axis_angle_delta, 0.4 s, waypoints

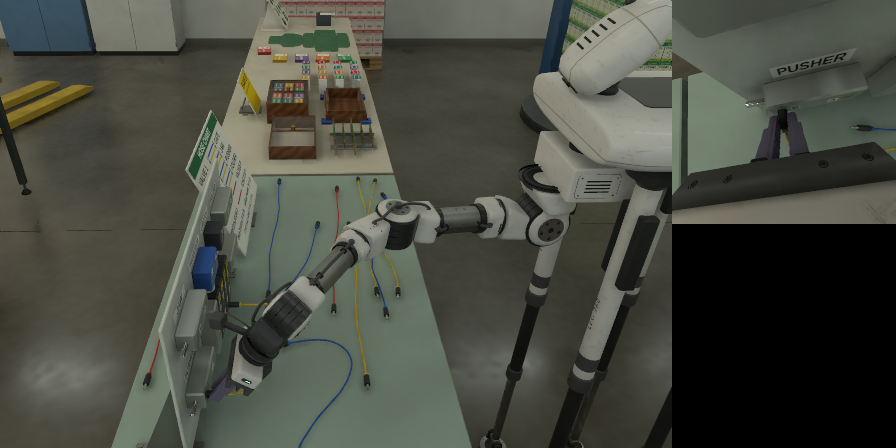R 942 366 134, 60 0 -80, 1 -100 1, 12. Base. Camera 762 1075 939, -4 -85 -53, -100 4 1

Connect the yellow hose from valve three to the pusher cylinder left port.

position: 0.0 0.0 0.0; rotation: -0.20 -0.91 0.35 0.5; gripper: 2.5
base: 0.0 0.0 0.0
